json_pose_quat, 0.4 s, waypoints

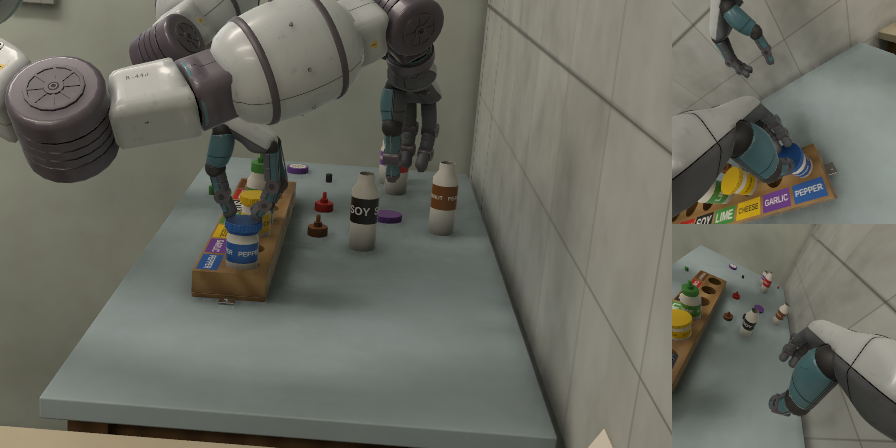R 878 -1 218, 0 0 -100, 23 97 0, 64, tips 22 16 154, 34 100 155, 9 100 155. L 650 -36 134, 1 0 -100, -96 -28 -1, 19, tips 22 -38 153, 34 -78 154, 9 -77 154. Base. Camera 1040 -1432 554, -17 94 -29, 98 20 7
{"right": {"position": [0.878, -0.001, 0.218], "rotation": [0.001, -0.115, -0.993, -0.001], "gripper": 0.064, "thumb": [0.022, 0.016, 0.154], "index": [0.034, 0.100, 0.155], "middle": [0.009, 0.100, 0.155]}, "left": {"position": [0.650, -0.036, 0.134], "rotation": [0.002, -0.800, 0.600, -0.005], "gripper": 0.019, "thumb": [0.022, -0.038, 0.153], "index": [0.034, -0.078, 0.154], "middle": [0.009, -0.077, 0.154]}, "base": [0.000, 0.000, 0.000]}

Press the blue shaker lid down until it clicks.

{"right": {"thumb": [0.022, 0.015, 0.154], "index": [0.034, 0.101, 0.155]}, "left": {"position": [0.651, -0.035, 0.117], "rotation": [0.002, -0.799, 0.601, -0.005], "gripper": 0.020, "index": [0.034, -0.079, 0.155], "middle": [0.009, -0.079, 0.154]}}
